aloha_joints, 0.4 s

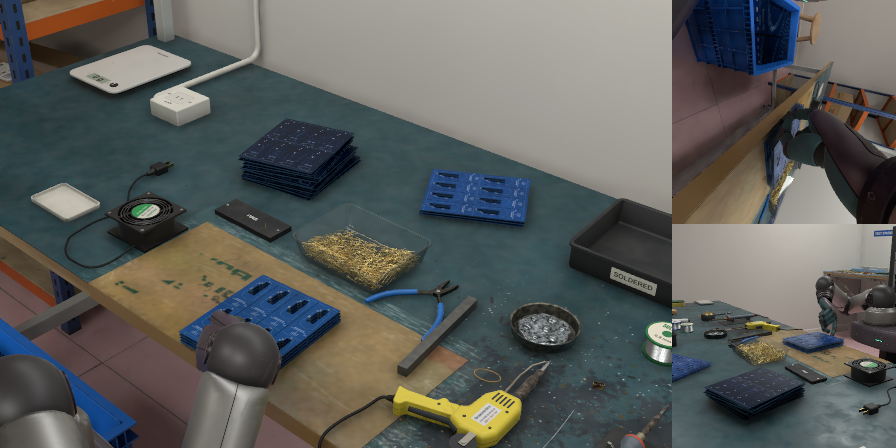R joints 108 104 109 140 -64 62 -98, 363 -39 32, 80 9 -59, -24 96 -17, 0, tips 33 78 94, 29 110 122, 5 40 64, -10 37 59, -22 38 54. Torso joints 470. Base. Camera -263 -746 821, 63 57 -53, 67 -74 -1
[1.893, 1.815, 1.901, 2.435, -1.115, 1.080, -1.713, 0.00, 0.033, 0.078, 0.094, 0.029, 0.110, 0.122, 0.005, 0.040, 0.064, -0.010, 0.037, 0.059, -0.022, 0.038, 0.054, 0.470, 0.000, 0.000, 0.000]

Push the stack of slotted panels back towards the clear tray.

[1.879, 1.810, 1.896, 2.428, -1.124, 1.071, -1.707, 0.00, 0.033, 0.079, 0.095, 0.028, 0.110, 0.122, 0.005, 0.041, 0.064, -0.010, 0.037, 0.059, -0.022, 0.038, 0.054, 0.470, 0.000, 0.000, 0.000]
